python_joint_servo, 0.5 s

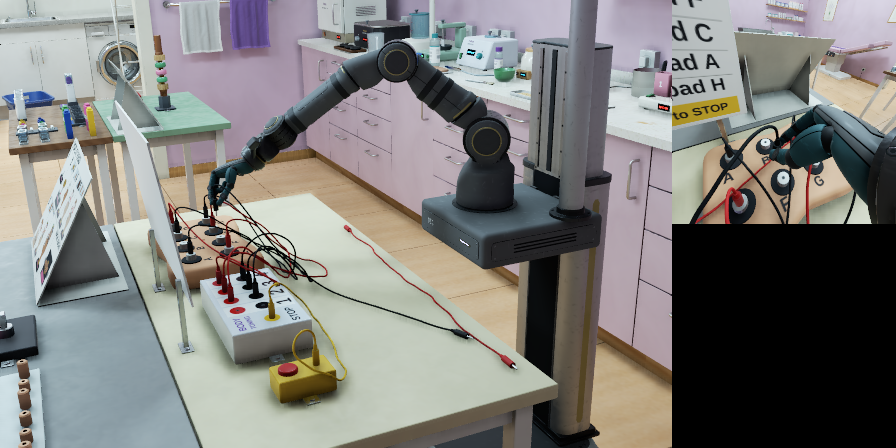R joints 31 42 5 85 69 12 -29, 644 -208 919, 47 42 -78, 66 -75 -1, 0, tips 13 30 105, 13 49 105, 5 37 53. Torso joints 520. Base. Camera 974 1468 1456, -33 -88 -34, -93 36 -4
arm.servo_j([0.535, 0.729, 0.090, 1.475, 1.201, 0.217, -0.505])
arm.gripper.move(0.000)
arm.move_thumb(0.013, 0.030, 0.105)
arm.move_index(0.013, 0.049, 0.105)
arm.move_middle(0.005, 0.037, 0.053)
torso.move(0.520)
base.move(0.000, 0.000, 0.000)

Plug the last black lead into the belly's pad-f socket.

arm.servo_j([0.826, 0.892, 0.453, 1.471, 1.345, 0.053, -0.912])
arm.move_thumb(0.013, 0.036, 0.103)
arm.move_index(0.014, 0.043, 0.104)
arm.move_middle(0.005, 0.037, 0.055)
